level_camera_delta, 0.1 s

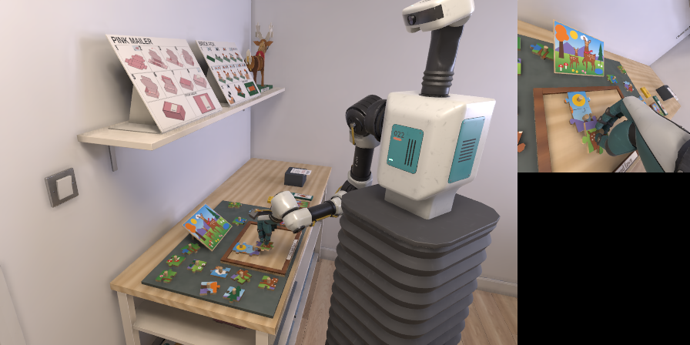R 33 662 1030, 0 100 0, -40 0 92, 4, tips 15 36 124, 24 55 125, 7 56 126, -10 41 60, -21 40 54. Base. Camera 742, 0 36 93, 100 -1 0

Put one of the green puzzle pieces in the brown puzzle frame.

R508518493500500500496t500506498i499498499m500498500r500500500l500500500 B500500500
